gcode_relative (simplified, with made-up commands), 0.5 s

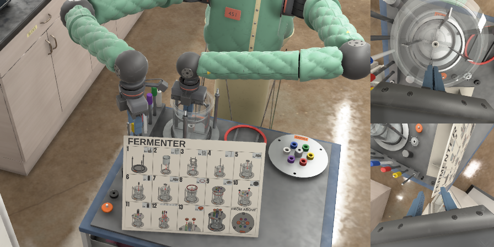R 909 -199 316, 0 0 -100, 77 63 0, 41. L 654 -100 159, 0 0 -100, 4 100 0, 2. Base. Camera 1897 184 1304, -71 -17 -68, -25 97 2

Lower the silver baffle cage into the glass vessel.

T1 G91 G1 X-1.1 Y-0.6 Z0.4
T2 G91 G1 X-1.7 Y0.7 Z0.2 A0.0 B-0.1 C0.0 S13.1
